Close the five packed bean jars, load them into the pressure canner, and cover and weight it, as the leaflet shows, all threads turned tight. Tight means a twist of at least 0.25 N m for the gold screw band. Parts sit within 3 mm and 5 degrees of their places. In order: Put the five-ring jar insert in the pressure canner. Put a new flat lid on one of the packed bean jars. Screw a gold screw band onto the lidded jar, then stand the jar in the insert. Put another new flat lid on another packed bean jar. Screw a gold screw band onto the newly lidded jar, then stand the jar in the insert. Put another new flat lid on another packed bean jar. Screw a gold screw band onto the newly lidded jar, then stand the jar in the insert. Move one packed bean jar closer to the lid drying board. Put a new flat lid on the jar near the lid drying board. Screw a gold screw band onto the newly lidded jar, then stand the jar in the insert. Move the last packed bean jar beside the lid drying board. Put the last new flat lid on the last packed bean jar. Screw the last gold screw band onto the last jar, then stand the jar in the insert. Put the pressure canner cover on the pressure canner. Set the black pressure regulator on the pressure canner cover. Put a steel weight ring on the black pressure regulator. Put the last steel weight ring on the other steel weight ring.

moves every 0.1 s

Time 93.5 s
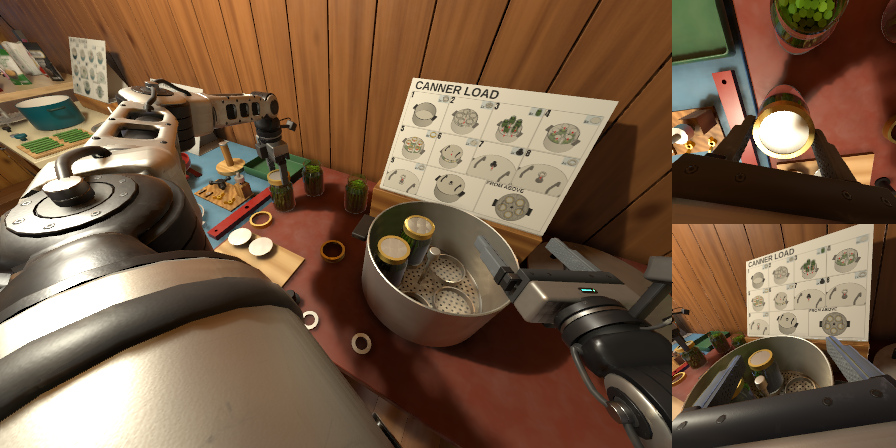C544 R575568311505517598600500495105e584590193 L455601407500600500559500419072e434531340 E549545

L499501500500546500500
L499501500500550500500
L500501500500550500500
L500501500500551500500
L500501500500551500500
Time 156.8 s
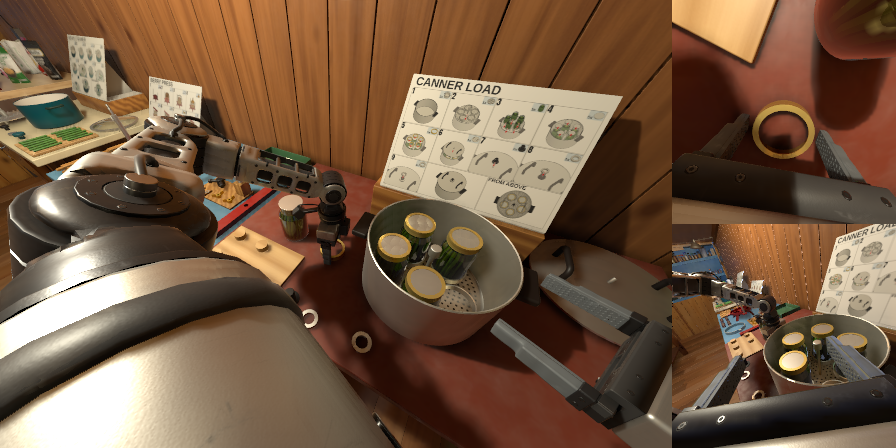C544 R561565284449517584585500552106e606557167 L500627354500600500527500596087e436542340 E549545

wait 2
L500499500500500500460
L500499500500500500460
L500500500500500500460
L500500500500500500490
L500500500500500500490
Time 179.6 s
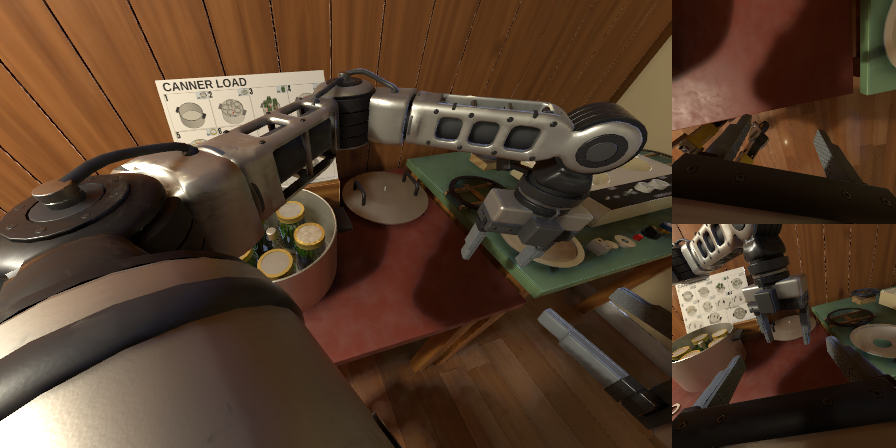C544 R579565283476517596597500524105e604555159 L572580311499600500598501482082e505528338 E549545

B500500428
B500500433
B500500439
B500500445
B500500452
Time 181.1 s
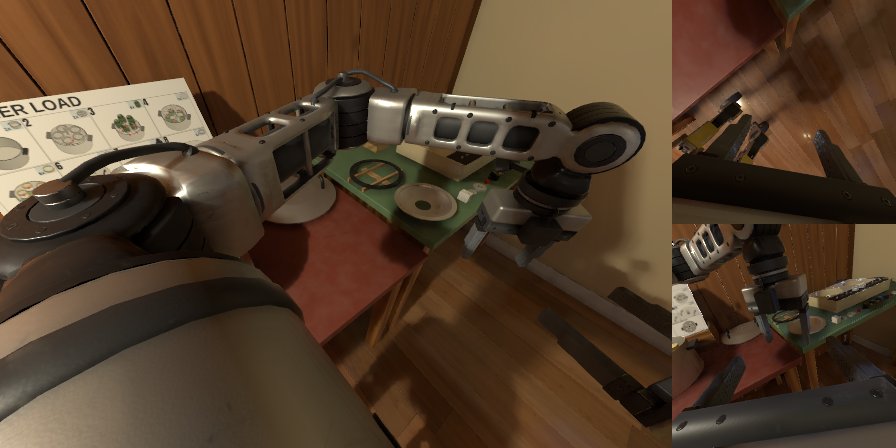C544 R579565283476517596597500524105e604556160 L572580311500600501598500482082e505528338 E549545

B556500500
B561500500
B563500500
B564500500
B562500500
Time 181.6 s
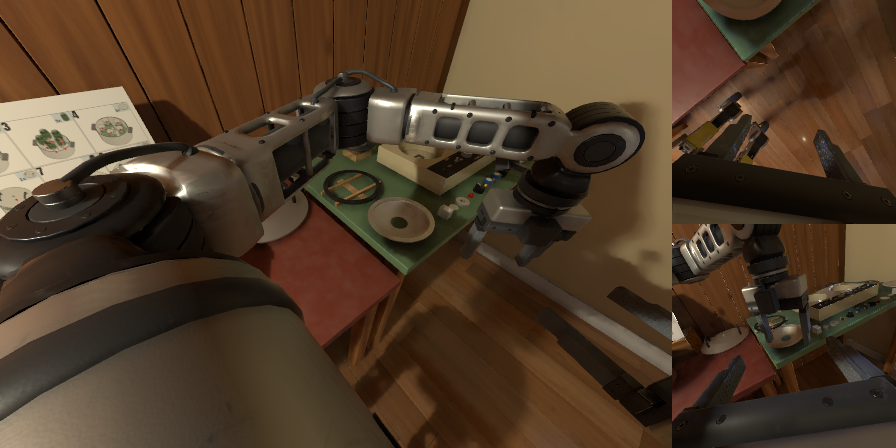C544 R579565283476517596597500524105e606556162 L572580311500600501598500482082e508528340 E549545

B557500500
B550500501
B541500501
B531500500
B519500500
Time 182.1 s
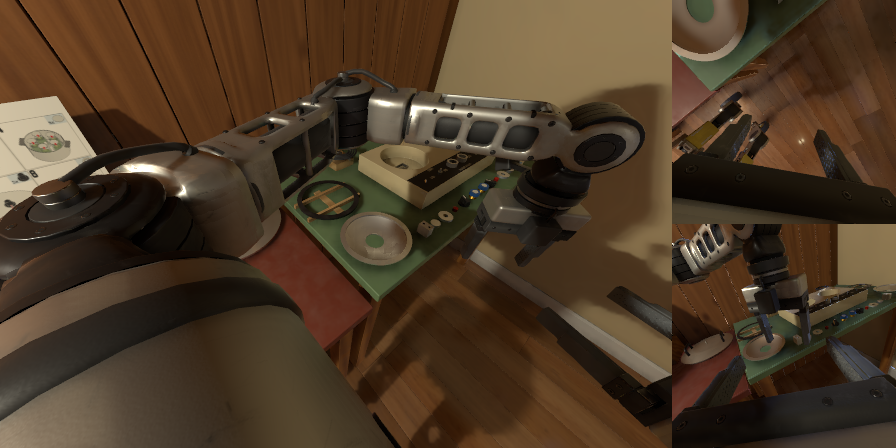C544 R578565283476517595597500525105e603556159 L571580311499600500598501482082e505528337 E549545

hold
B500500504
B499500511
B500500520
B500500528
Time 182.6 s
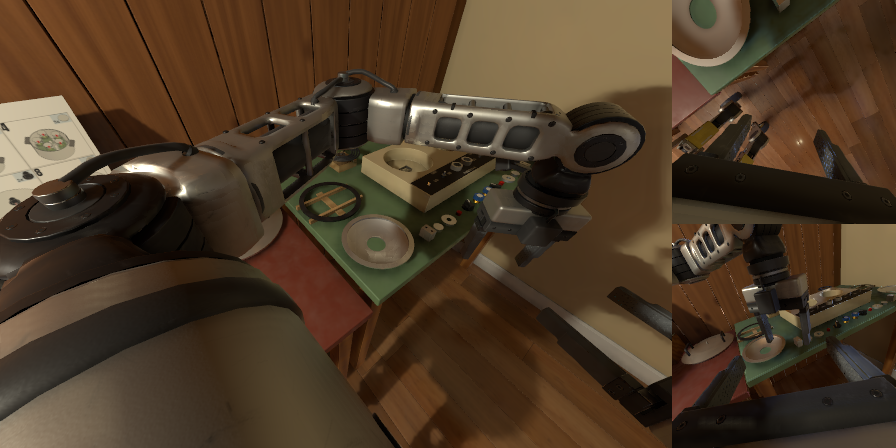C544 R579565283476517596597500524105e603556160 L572580311500600501598500482082e505528338 E549545

R499500501 L499500501 B500500536
B501500543
B501500549
B500500555
B500500561
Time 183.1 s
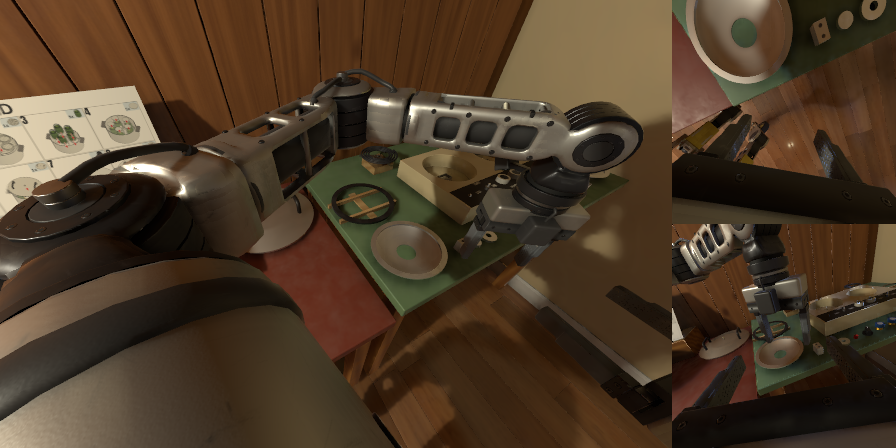C544 R578565284476517596597500524105e603556160 L571580311500600501598500482082e505528338 E549545

R499500500500499500500 B500500566
L500500501 B500500571
B500500575
L499500500500499500500 B500500578
B500500580
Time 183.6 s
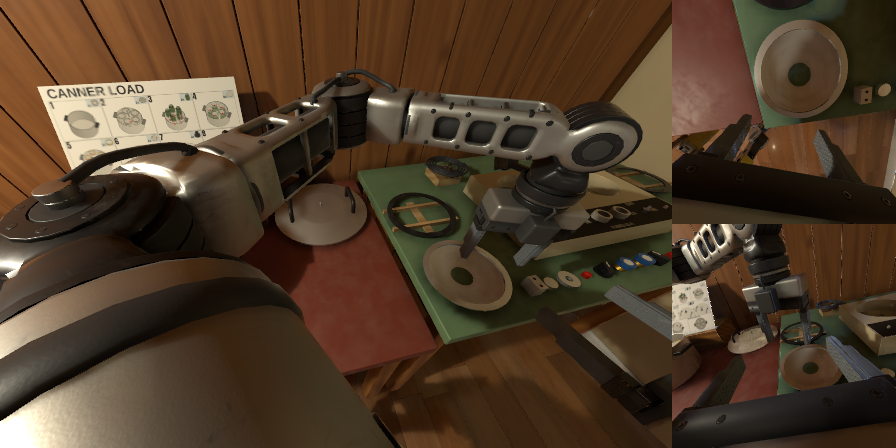C544 R578565284475517595597500525105e606555164 L571580311500600500598500483082e501528338 E549545

L500500500 B500500582
B500500583
B500500584
B500500583
B500500581
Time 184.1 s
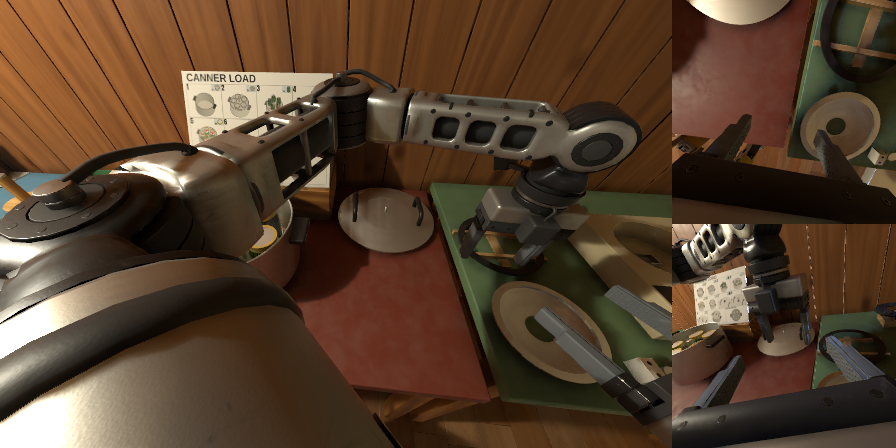C544 R578565284475517595597500525105e604555160 L571580311500600500599500483082e505528338 E549545

B500500579
B500500577
B500500573
B500500568
B500500564
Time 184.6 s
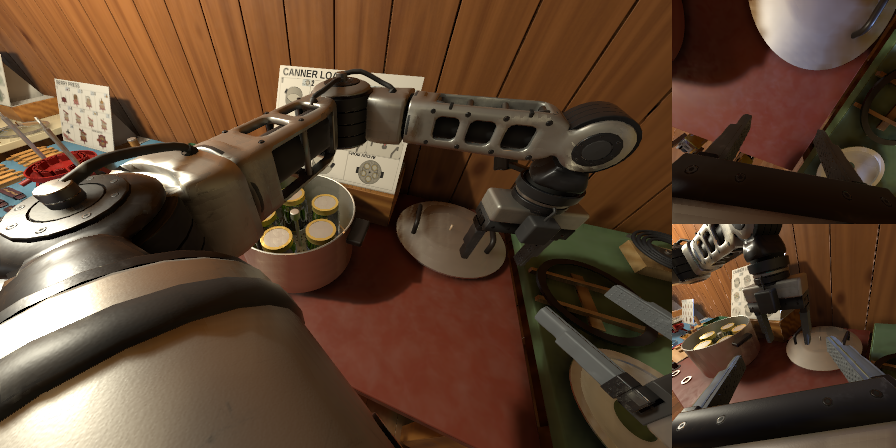C544 R578565284475517595597500525105e604555160 L571580311500600500599500483082e505528338 E549545

B500500559
B500500552
B500500545
B500500539
R501500499 B500500532
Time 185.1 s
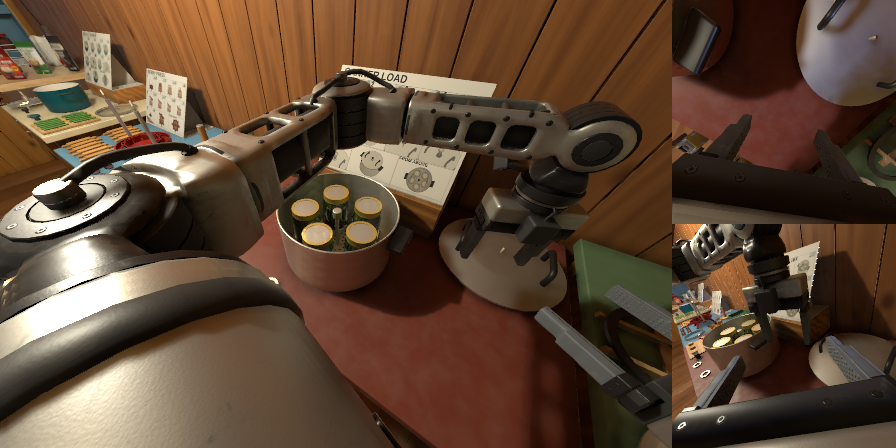C544 R578565284475517595597500525105e604555160 L571580311500600500599500483082e505528338 E549545

L501500499 B500500524
L501500499500501500500 B500500516
L501500499 B500500508
hold
hold
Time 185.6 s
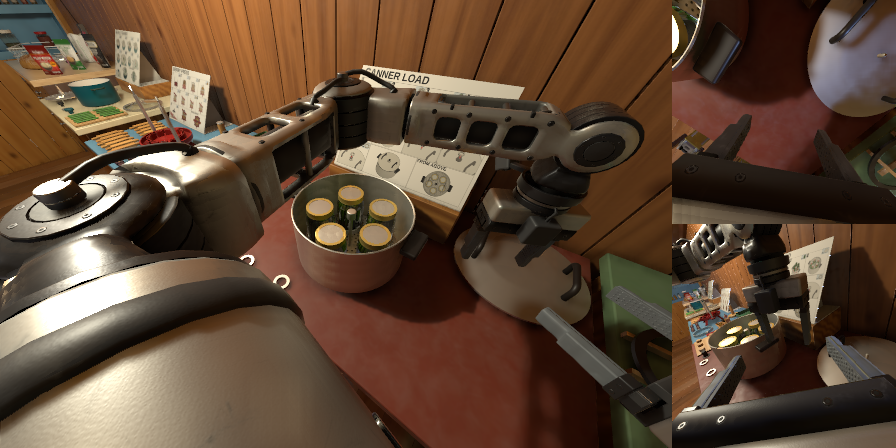C544 R578565284475517595597500525105e604555160 L572580311500600500598500482082e505528338 E549545

hold
hold
hold
Re502496500
Re503493501
R501500500500500500460e504491501 L500500501500500500468
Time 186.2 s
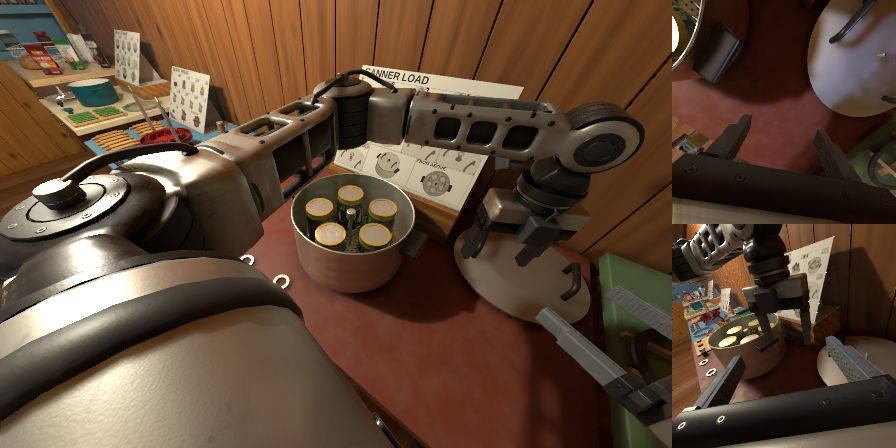C544 R578565284475517595597500525105e605554160 L572580311500600500598500482082e505528338 E549545

R505504503500500500460e506489504 L503504505502501500500
R509508507500500500460e509484509 L507508510505503499500
R514509509e507490509 L510510512506504499500
R518512510e499512508 L512512516508505499500
R528520517e491537511 L518519526515510497500
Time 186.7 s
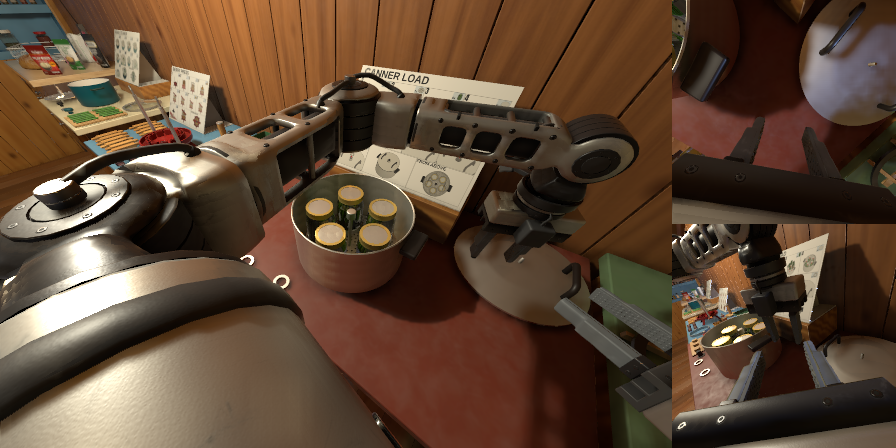C544 R583568286475517595597500525051e607551164 L575583315501600507598501478050e507529336 E549545

R536526522500501500500e488544518 L525525535522514495500
R541529524497506500500e495526522 L529527539527517493500
R541528525495512501500e507500524 L529525539528518492500
R527519521495512501500e518475523 L522517528520513493500
R513511510496510501500 L513509515511508495500
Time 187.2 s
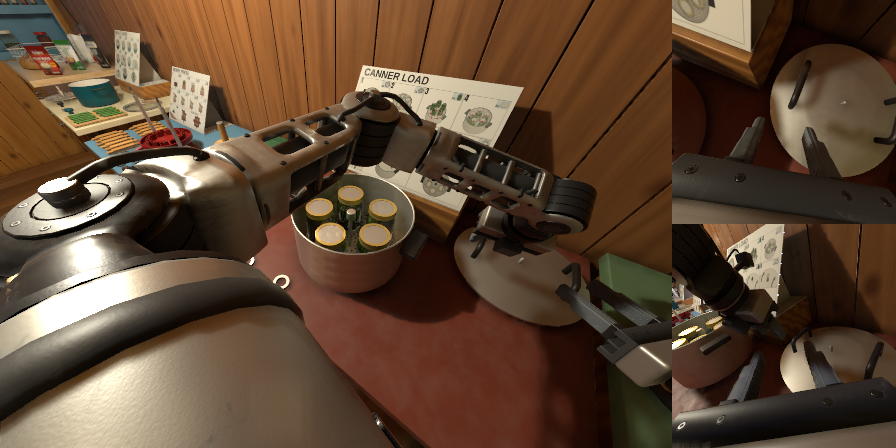C544 R602583300486522597599503513051e607559175 L589597335519586547588506453050e512532333 E549545

R508504502497508501500e520450515 L508505510507505496500
R507503501498506501500e515453517 L506506508506504497500
R509504501497507501500e511457520 L507506508505503497500
R510505501497508501500e507466518 L507506508505503497500
R509506501496508500500e503479516 L507505509506504497500
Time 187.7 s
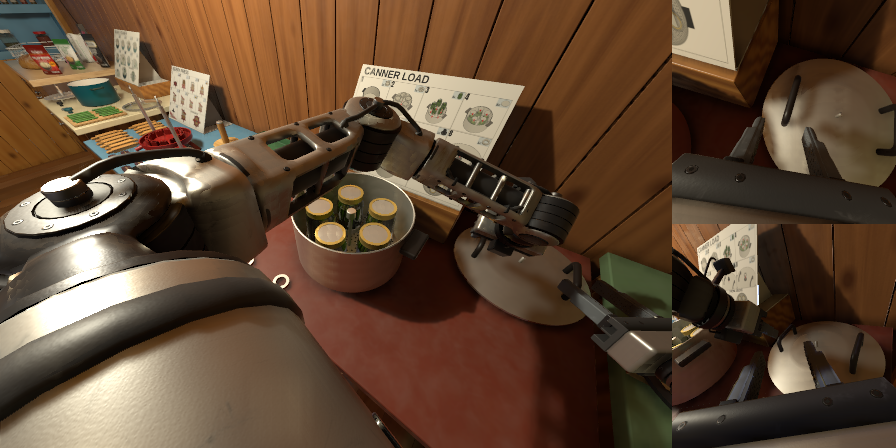C544 R607584301500526597600505499051e615536185 L593599340528579554585507447050e513534332 E549545

R508506502496507500500e501486514 L507505508506504497500
R507505503497506501500e501488513 L507505508505504497500
R507506503497508502500 L507507509505504497500
R514510506494517504500 L511510514507505496500
R523514510491526506500 L515512518508505495500
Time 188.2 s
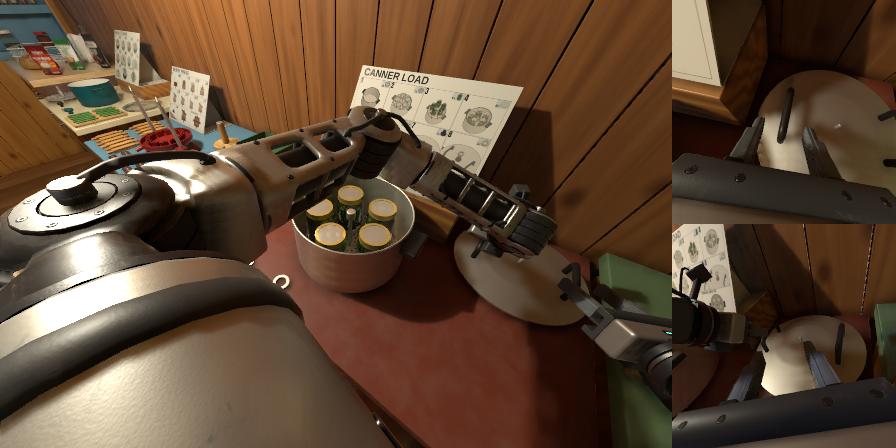C544 R612588303516533593598508480051e615528194 L598604345537571560580508441050e513537332 E549545

R531520512489531508500e493486547 L510510513505504497500
R535524513490532510500e492505541 L504504505
R537527518493523508500e493525528 Le500499500
R540531524497510504500
R537528522
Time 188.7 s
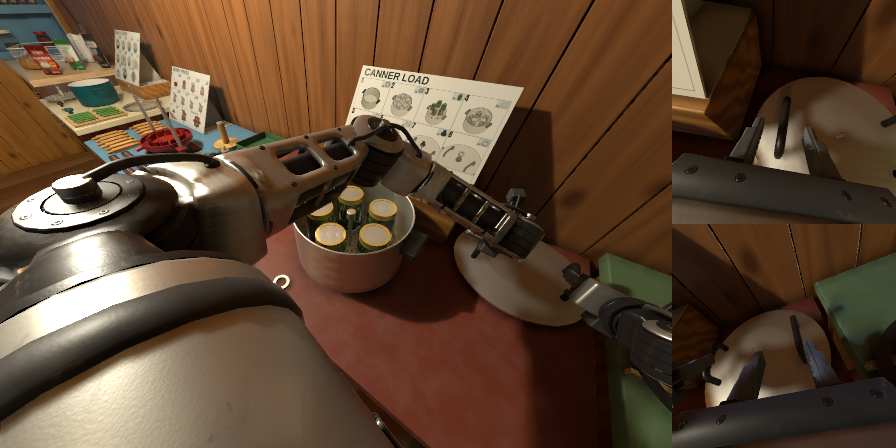C544 R631602312547550573578514439051e612533213 L600606349541567562578509439050e514539331 E549545

R528521518
R516512511
R506505504
hold
hold
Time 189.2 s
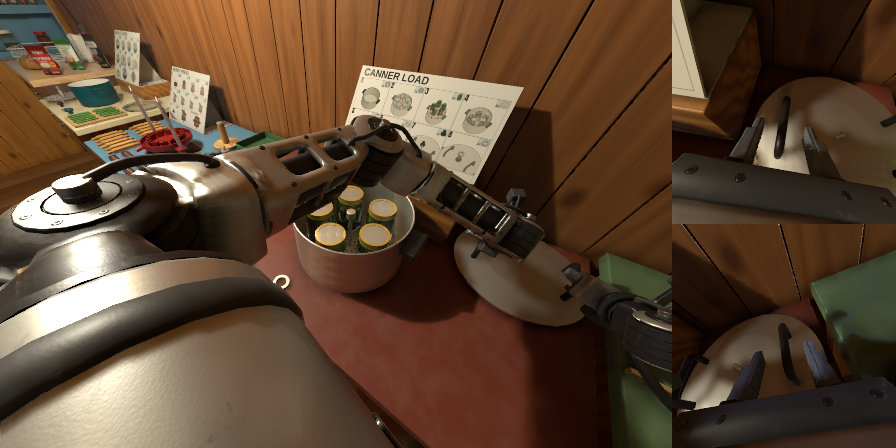C544 R639608317547550573578514439051e609539218 L600606349541567562578509439050e514539331 E549545

R507508511500500500483 L506511509500499500484
R514515522 L511521518
R513516523 L511522518
R510511516 L508514513
R505505508 L504507507501500499500
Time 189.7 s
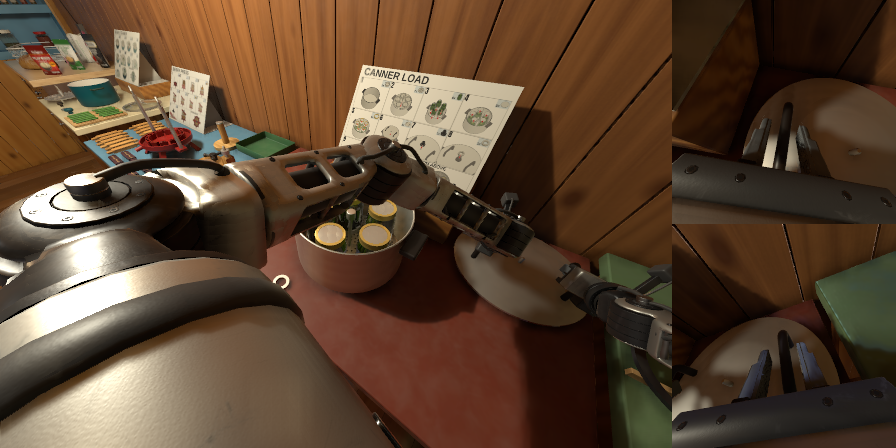C544 R644613325547550573578514440034e603546227 L604613355540567562579509439034e518545326 E549545

hold
hold
L500499500
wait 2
R501500500
hold
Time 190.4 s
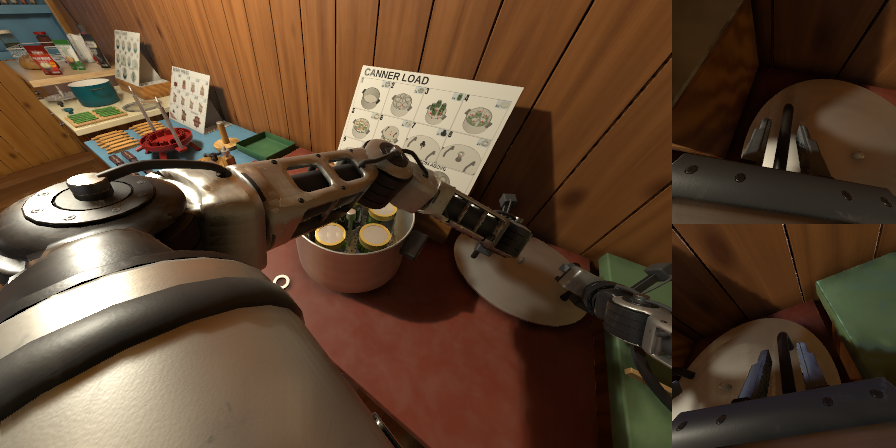C544 R645614326547550573578514439034e602547228 L605614356541566563579509440034e518546325 E549545

R501501501
hold
hold
hold
R500500499500500500466 L500500500500500500466
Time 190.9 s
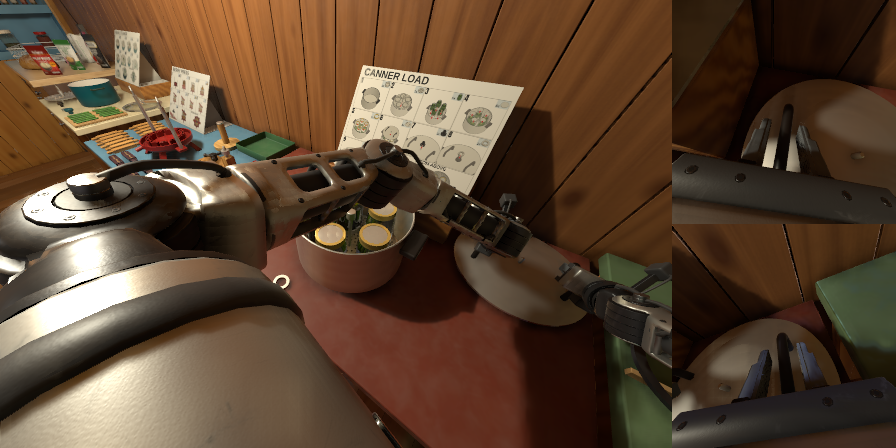C544 R645614326547550573578514439034e602547228 L605614356541566563579509440034e518546326 E549545

hold
hold
hold
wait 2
R501493498 L500493498
R502481494 L501481495
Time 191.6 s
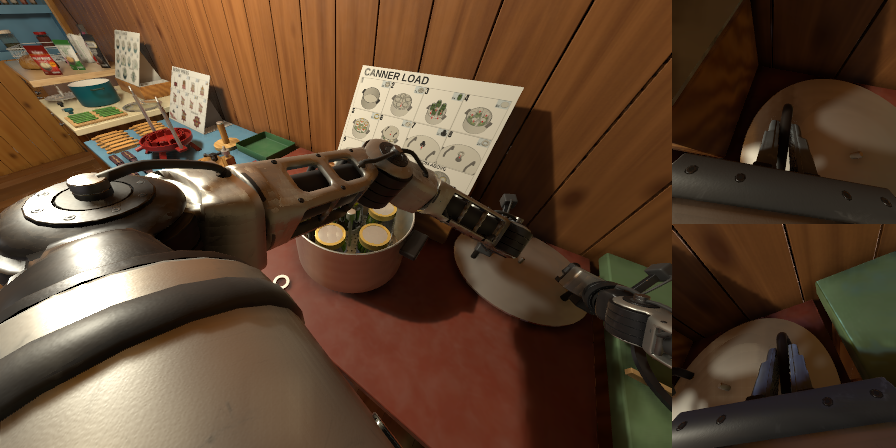C544 R645614326547550573578514440014e602546227 L605614355541567563579509439014e518546325 E549545

R501464490 L501465491500501500500
R497453485501502499500 L499454488
R493449481501503499500e516460474 L495449486500503500500
R489448481501504500500 L493449486500504500500
R488448481501504499500 L492449487500504499500
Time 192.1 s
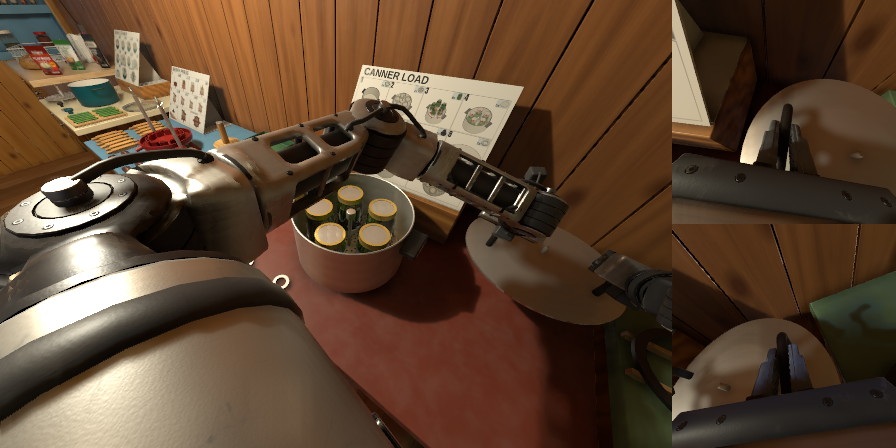C544 R642592317550551570576514436014e610526217 L603592349543567560576509436014e513532332 E549545

R486449480501505499500 L492451487500505499500e485468510
R483450480501506500500 L490451488500506499500
R479451482501506500500 L486452490501506499500
R474453486501506499500 L480454494501505499500
R468457491501506500500 L475458498501506500500
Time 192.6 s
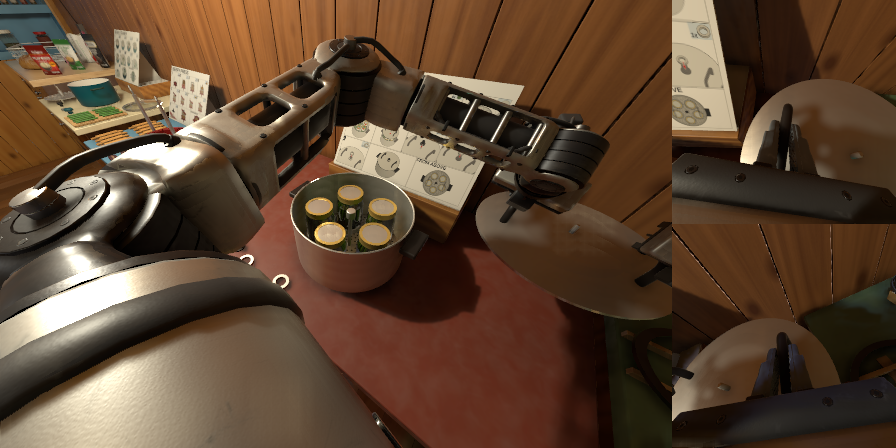C544 R632567308558550564569513428014e609507208 L597568343549567555569508428014e503517338 E549545

R461463496501506500500 L469463504500506500500
R456470501501506499500 L463470509500506499500
R452478507501506499500 L460478514501506499500
R451484511501506499500 L458485518501506500500e449496511
R450490514501506499500 L458491521500505500500e447500508
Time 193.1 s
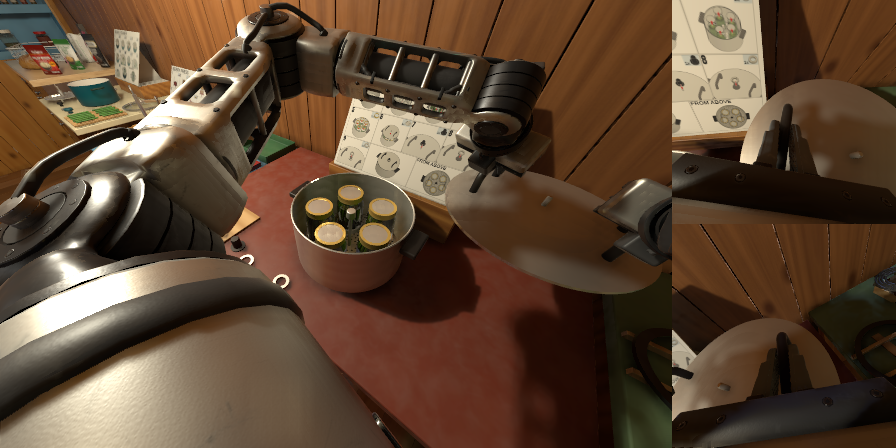C544 R611555309564551558560513421014e601497219 L580555348555567550561508421014e479512345 E549545

R450494516501505499500 L457495522500505500500e446506505
R451498518501504500500 L457499523500504500500e448509501
R453499519502504500500 L459499523501503500500
R459499517501503499500 L463500520501503500500
R467499513501502499500 L470500516500502500500
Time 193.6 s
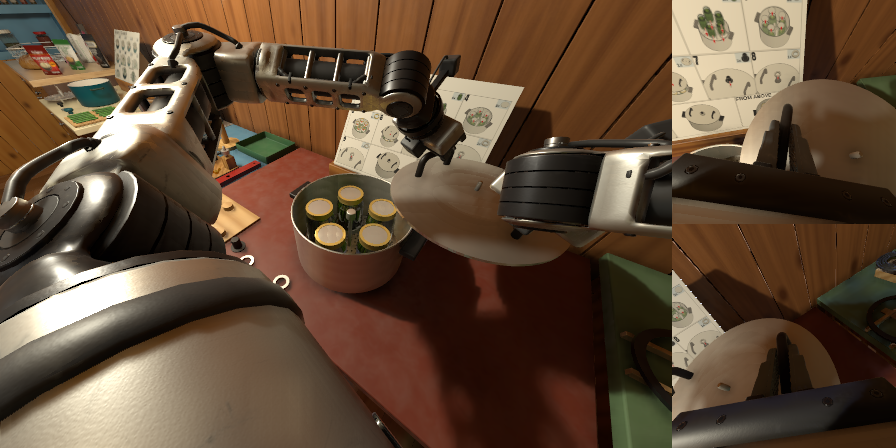C544 R583555319569550551553513416014e587498239 L556555360560566544553508416014e451517345 E549545

R479498508 L481499510
R491498503 L492498504
R498497500501500500500
R500497499
hold
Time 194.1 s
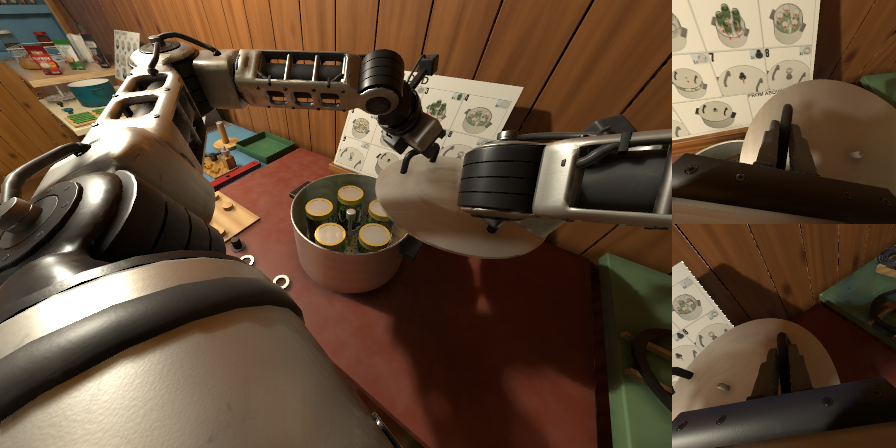C544 R578555321570550551552513415014e583499243 L551555363561567543552508415014e445519344 E549545

B500500504
B500500516
B500500533
R498497500 L497499501 B500500548
B500500559
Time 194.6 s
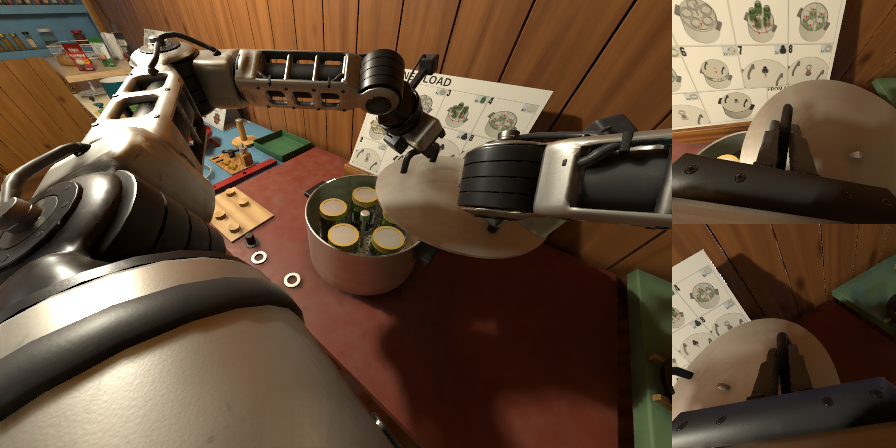C544 R577555321570550551552513416014e583499243 L551555363561567543552508415014e445519344 E549545

R498498500 B500500566
B500500568
B500500564
L499498499 B500500555
B500500543
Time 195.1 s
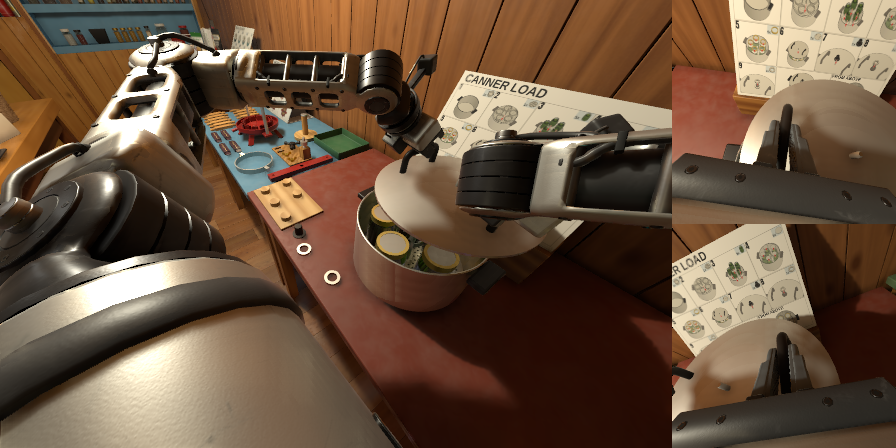C544 R577555321570550551552513416014e583499243 L550555363561567543552508415014e445519343 E549545

R501497498 B500500527
L501498499 B500500511
R502498498 L502498498
R501498498
hold
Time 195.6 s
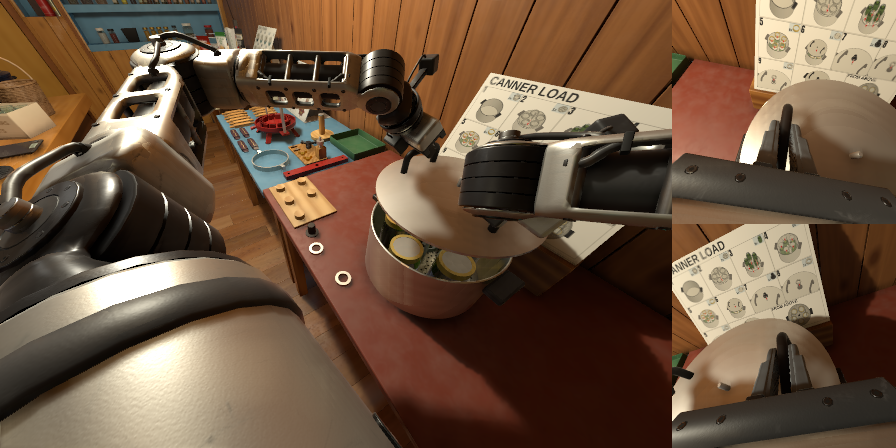C544 R578555321570550551552514416014e583499243 L551555363560567544552508415014e445519344 E549545

hold
L499499500
hold
hold
R499500499500500500500 L499500499
R498507499 L498506499
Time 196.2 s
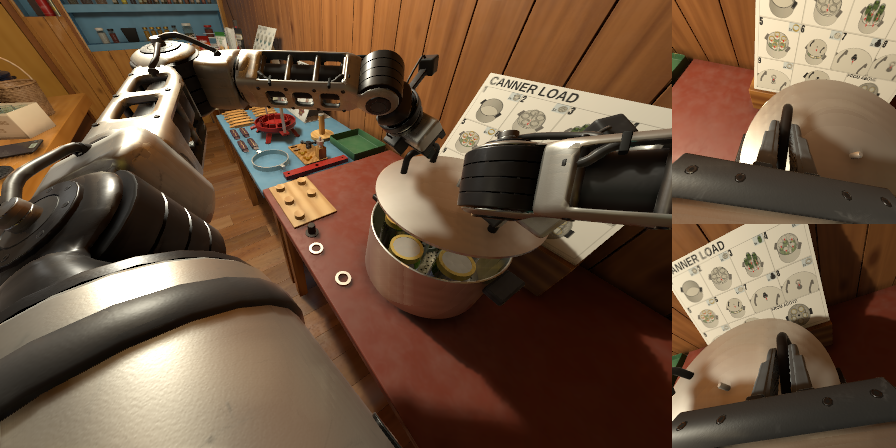C544 R578555321570550551552513415014e583499243 L551556363561567543552508415014e445519344 E549545

R498515500 L498515500
R497523500 L497523500
R496526500 L496526500
R496523500 L496523500
R497517500 L498516500
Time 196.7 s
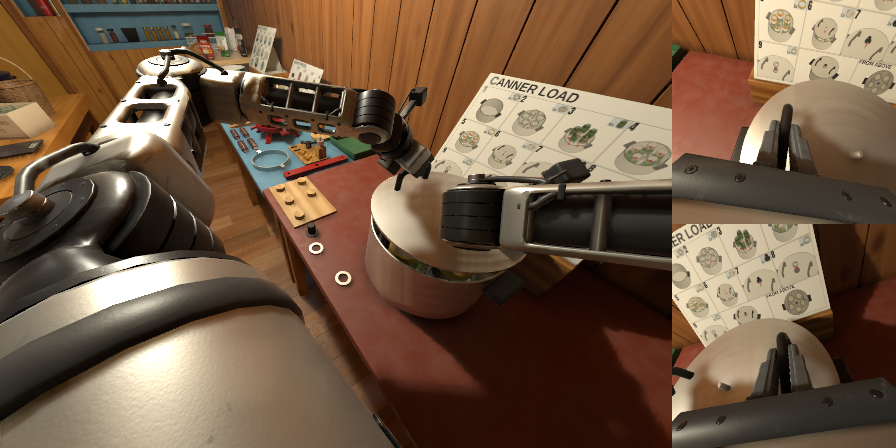C544 R576567321570550551552513416014e582506247 L549568364560567544552508415014e444523344 E549545

R498508499 L499508499
L499501499500500500500
hold
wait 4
R499498499 L500497499
hold
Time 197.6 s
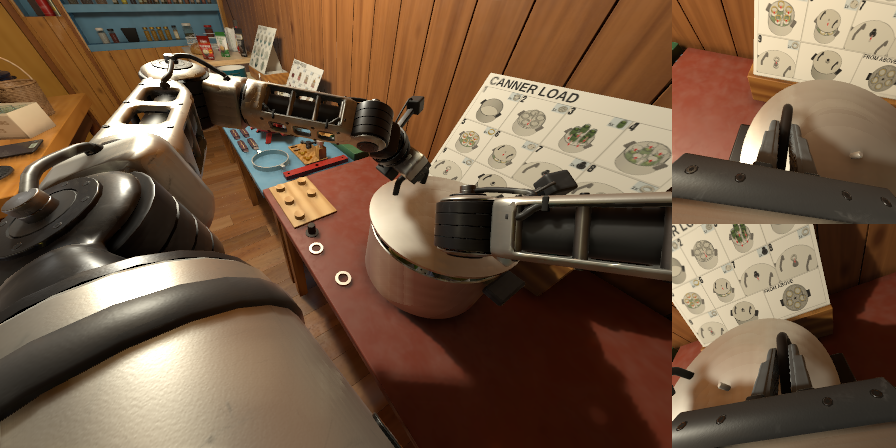C544 R576570321570551550551513415014e582507248 L549570364561567543552508415014e444524344 E549545

hold
R499498499
hold
R499500500 L500500500
R500504501501499499500 L500503501500499499500
R501507501 L500506501
R500508501501499499500 L500507500501499499500
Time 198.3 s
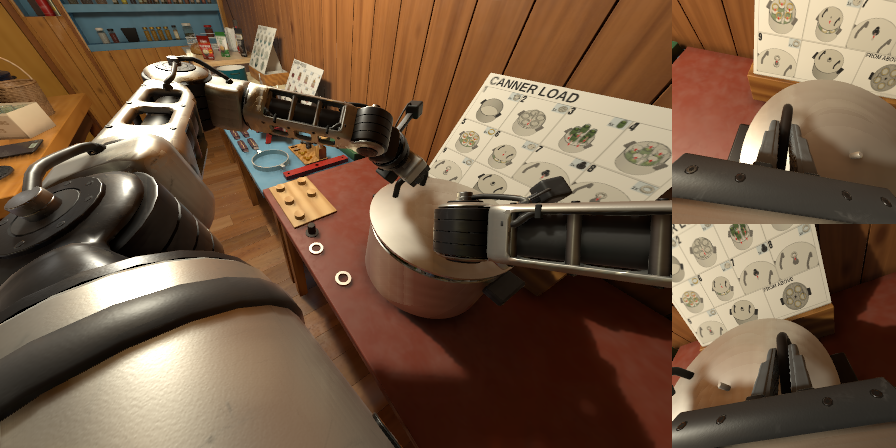C544 R576572322570550551552514416014e582509248 L549572364561566544552508415014e445525344 E549545

R500507500 L500507500
R499506499 L500506500
R499505500 L500505500
R499505499 L499505499
R499504499 L499504499
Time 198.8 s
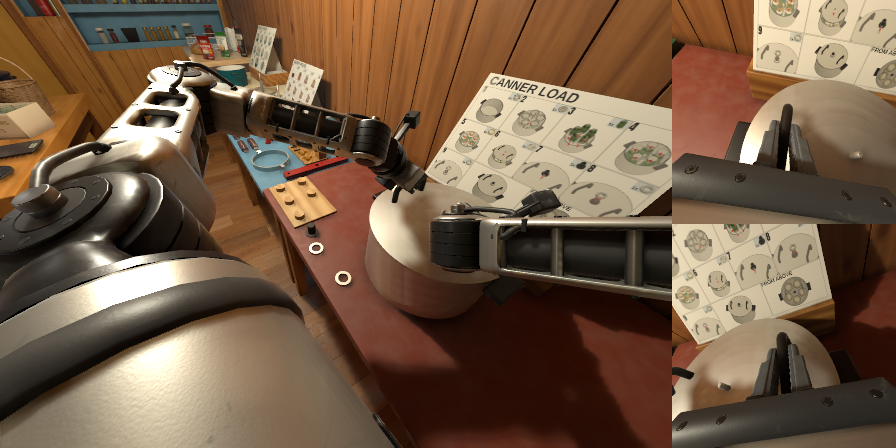C544 R577576322570549552552514416014e581511250 L550577364561566544553508415014e445526344 E549545

hold
R499499499500500499500
hold
hold
R499500500500500499532 L500500500500500499532
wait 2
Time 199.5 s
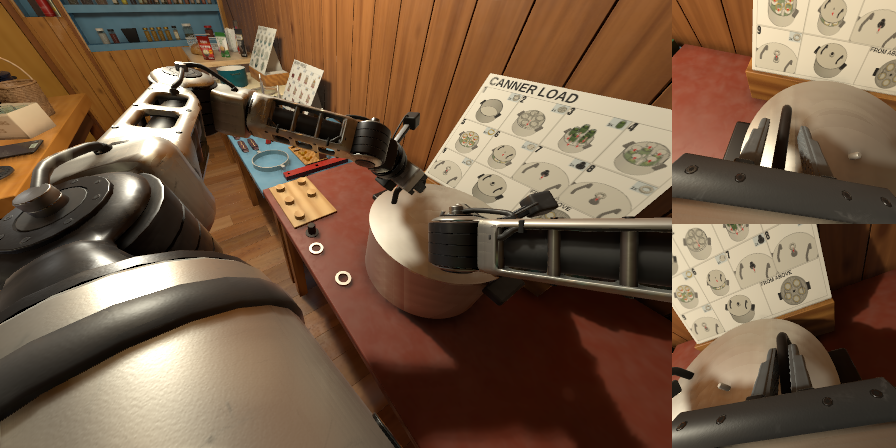C544 R577577322570549551552514416014e581512250 L550577364562565544552508415046e445526345 E549545

L499501500
hold
hold
hold
R501500499500500500500
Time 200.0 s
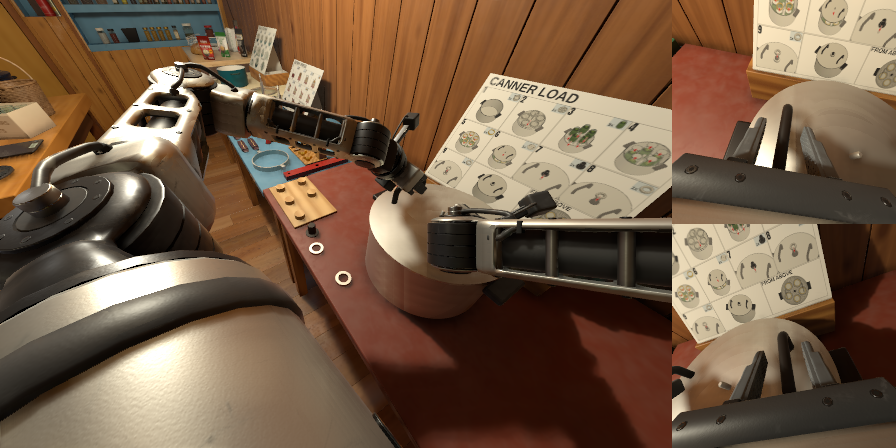C544 R576576322570549552552513416046e581512250 L550577364562565544553508415046e445526345 E549545

R497495496 L496494497
R488485491 L490484493
R489473485e500478492 L482471493500498501500
R500461480 L475462498498494503500
R517463473 L463465504495488505500
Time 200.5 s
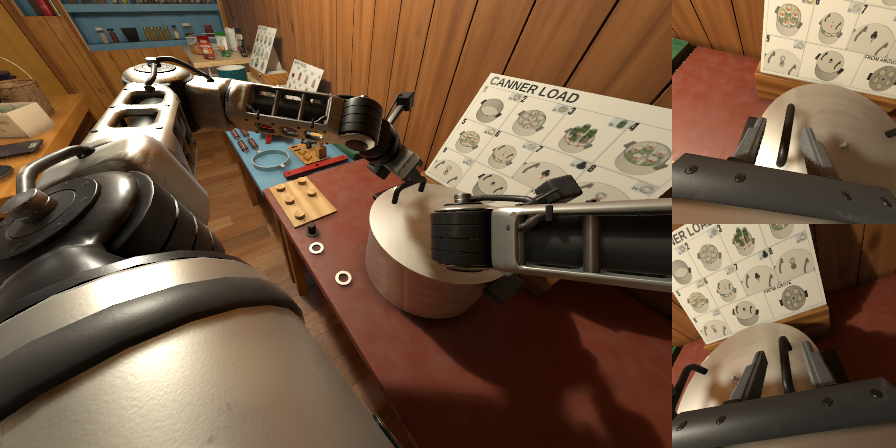C544 R573568318570549552553513416046e582503246 L544568362560566546555508417046e439524342 E549545

R533477462 L448479511492480508500
R541490455 L437493516489473509500
R544497453 L433500517486468510500
R544500453e530492446 L433507515484464509500
R543502453e526494443 L435516513482462508500
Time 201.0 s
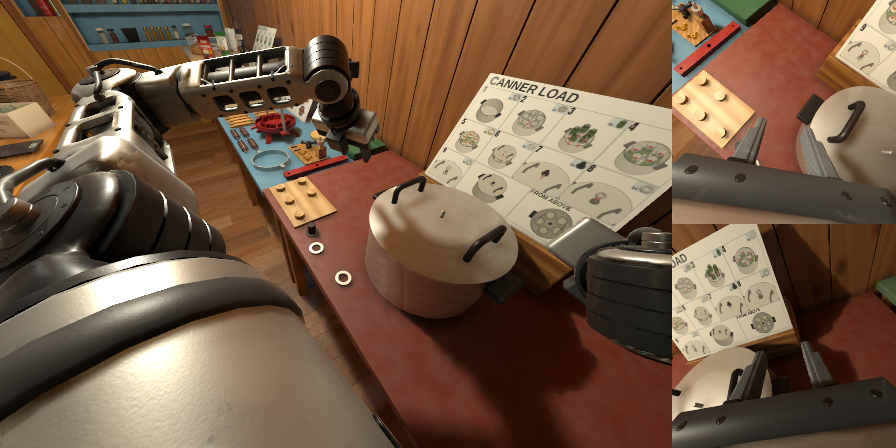C544 R595559293570549552553514416046e600495221 L510561370522584550588504453046e427526336 E549545

R537504458e520500448 L441529511480461505500
R528507468e514504459 L450542508479460502500
R518507481 L461552505480461500500
R508503492 L472558502481464498500
L482561500483467495500
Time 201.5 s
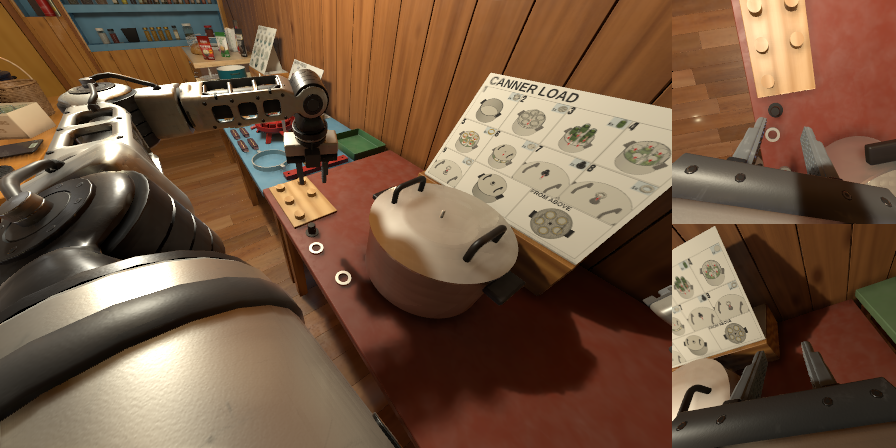C544 R607561279570549552553514416046e607496202 L486584373494598519598501522046e423529333 E549545

L490561499486470494500
L495554498490476494500
L498542498494484495500
L499526499497491497500
L500511500
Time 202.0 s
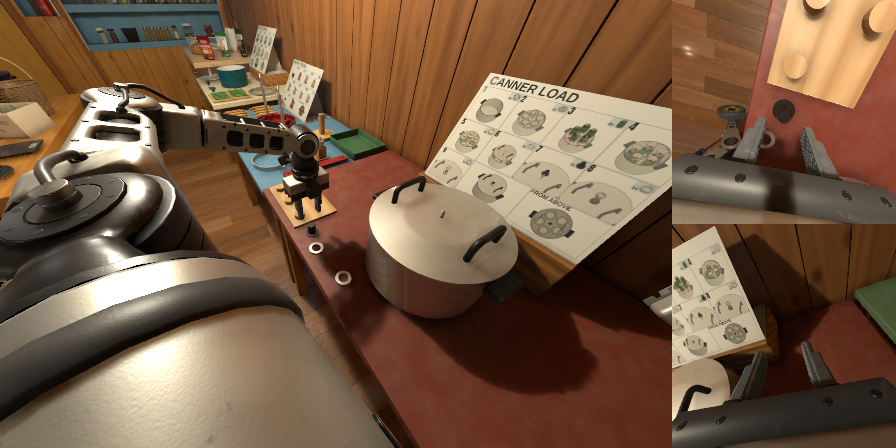C544 R607561279570549552552513416046e607496202 L483610372500600500582500557046e426531335 E549545

hold
hold
hold
hold
R501501501
hold
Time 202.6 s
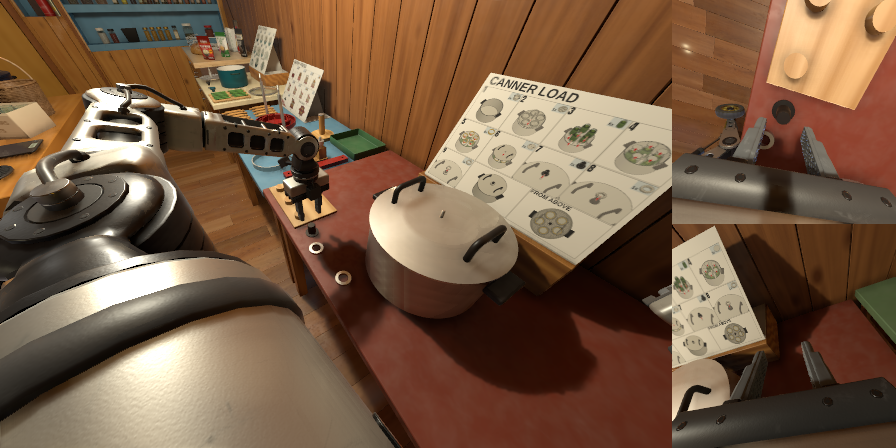C544 R608562279570549552552513416046e607496202 L483610372500600501582500557046e426531335 E549545

hold
hold
L500513500
L500525499499500500500
L500527498
L500522499
